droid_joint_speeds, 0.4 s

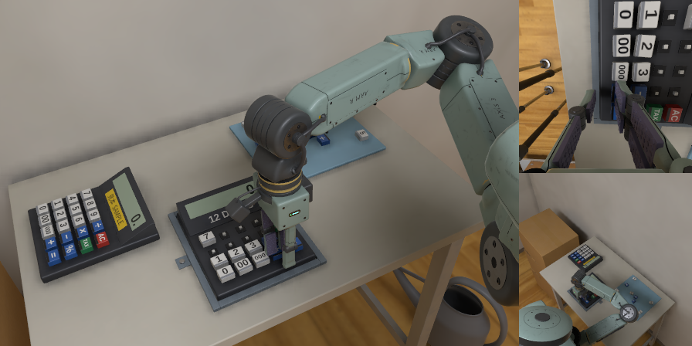R joints 23 106 -75 128 -66 90 14, 464 251 872, -4 0 -100, 100 6 -4, 27. Torso joints 569. Base. Camera -9 459 1510, 70 -26 -67, -38 -92 -4

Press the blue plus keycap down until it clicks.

[-0.01, -0.01, -0.04, 0.01, -0.03, -0.02, 0.00, 0.78, -0.002, 0.000, 0.000, 0.000]
